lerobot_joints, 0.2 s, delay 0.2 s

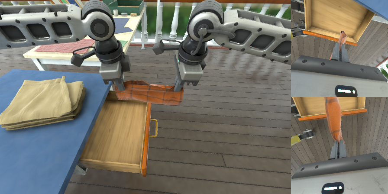R joints 92 34 -82 106 -95 91 -21, 447 -94 997, 18 6 -98, 98 5 18, 3. L joints 101 35 -94 107 91 -83 -15, 447 97 996, 17 -6 -98, 98 6 17, 4. Torso joints 397. Base. Head 2 45. Camera 121 3 1273, 71 3 -71, 4 -100 0
{"right_j1.pos": 91.7, "right_j2.pos": 34.2, "right_j3.pos": -82.3, "right_j4.pos": 106.5, "right_j5.pos": -94.7, "right_j6.pos": 91.3, "right_j7.pos": -21.0, "right_grip.pos": 3, "left_j1.pos": 101.4, "left_j2.pos": 35.1, "left_j3.pos": -94.3, "left_j4.pos": 106.6, "left_j5.pos": 91.4, "left_j6.pos": -82.8, "left_j7.pos": -15.2, "left_grip.pos": 3, "t1.pos": 397.1, "forward.pos": 0.0, "left.pos": 0.0, "turn_left.pos": 0.0, "pan.pos": 2.0, "tilt.pos": 45.1}

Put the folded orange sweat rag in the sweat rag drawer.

{"right_j1.pos": 91.6, "right_j2.pos": 34.0, "right_j3.pos": -82.4, "right_j4.pos": 106.3, "right_j5.pos": -94.8, "right_j6.pos": 91.2, "right_j7.pos": -21.1, "right_grip.pos": 1, "left_j1.pos": 101.4, "left_j2.pos": 35.1, "left_j3.pos": -94.3, "left_j4.pos": 106.6, "left_j5.pos": 91.4, "left_j6.pos": -83.0, "left_j7.pos": -14.8, "left_grip.pos": 0, "t1.pos": 397.2, "forward.pos": 21.3, "left.pos": 2.6, "turn_left.pos": 12.4, "pan.pos": 2.0, "tilt.pos": 45.1}
